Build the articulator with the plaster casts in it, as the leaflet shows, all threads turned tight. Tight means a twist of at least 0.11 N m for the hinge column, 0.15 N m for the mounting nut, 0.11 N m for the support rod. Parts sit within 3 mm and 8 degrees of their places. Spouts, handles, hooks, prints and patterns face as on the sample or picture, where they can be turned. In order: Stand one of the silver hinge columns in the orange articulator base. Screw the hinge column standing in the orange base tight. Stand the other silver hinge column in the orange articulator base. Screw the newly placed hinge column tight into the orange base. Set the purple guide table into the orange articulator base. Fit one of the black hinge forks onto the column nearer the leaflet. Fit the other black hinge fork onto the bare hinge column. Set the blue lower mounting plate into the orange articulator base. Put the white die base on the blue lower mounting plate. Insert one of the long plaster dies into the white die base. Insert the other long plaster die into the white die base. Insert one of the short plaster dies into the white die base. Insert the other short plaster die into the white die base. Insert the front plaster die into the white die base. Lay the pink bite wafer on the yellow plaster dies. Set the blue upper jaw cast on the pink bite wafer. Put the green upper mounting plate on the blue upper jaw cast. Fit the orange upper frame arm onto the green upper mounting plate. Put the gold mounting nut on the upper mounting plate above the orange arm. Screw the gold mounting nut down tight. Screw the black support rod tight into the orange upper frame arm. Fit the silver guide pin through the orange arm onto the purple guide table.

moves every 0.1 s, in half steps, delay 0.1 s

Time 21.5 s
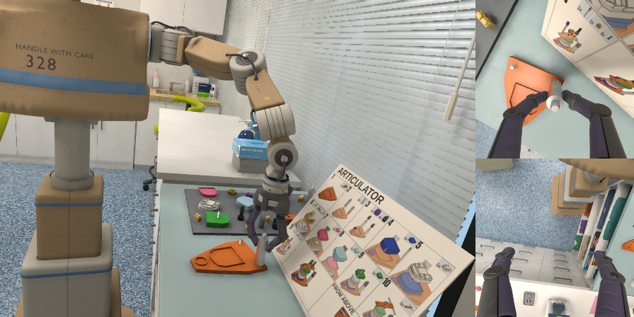C517 R362520419500600500594500533126t500426646i500574647e308451425 L532608433499600501576501435018t500518645i500484646e509510475

L497498504500628500500e493504491
L496496503500626500500e495506495
L496498503500626500500
L496498503500628500500e495504495
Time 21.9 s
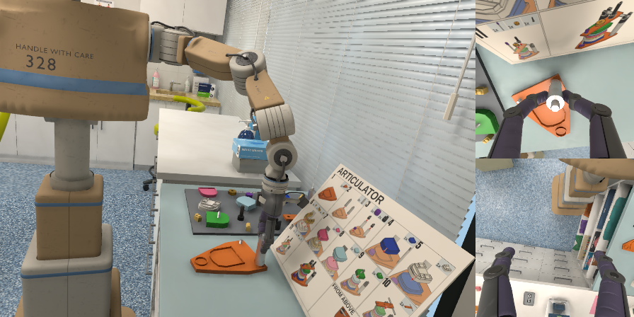C517 R362520419500600500594500533126t500426646i500574647e308451425 L533608433500600501508501400018t500518645i500484646e509511475

L496496503500624500500
L496496503500608500500e494504499
L496496503500584500500
L496498503500548500500
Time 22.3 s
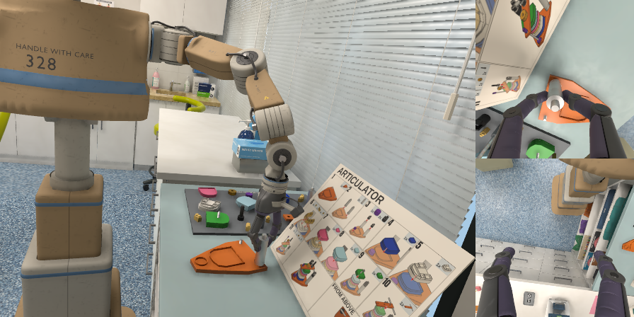C517 R362520419500600500594500533126t500426646i500574647e308451425 L533608433501600501426501433018t500518645i500484646e509510476

L496496503500520500500
hold
hold
L496498503t500483493i500526487
